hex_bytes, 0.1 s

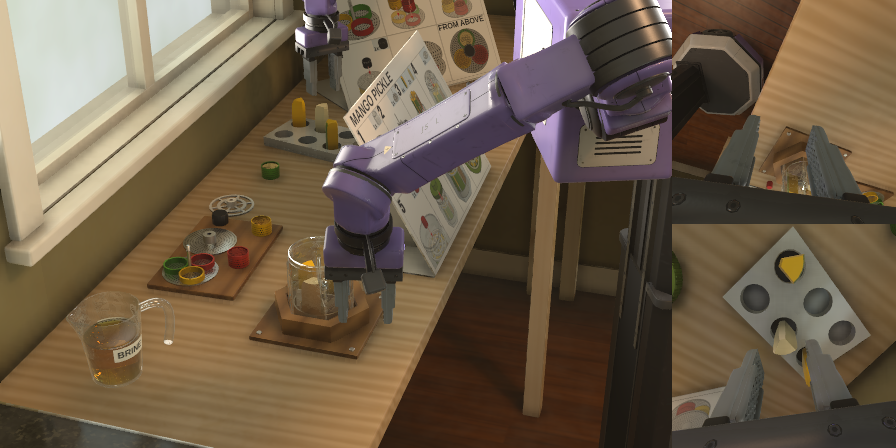R -46 826 2078, -1 100 0, -89 -1 -46, 42. L 18 777 1184, 1 98 21, -100 -1 8, 46. Base. Camera 944, -1 48 88, 100 3 0

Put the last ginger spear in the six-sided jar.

7FA8008298008008008E8800800800800800800834800800800
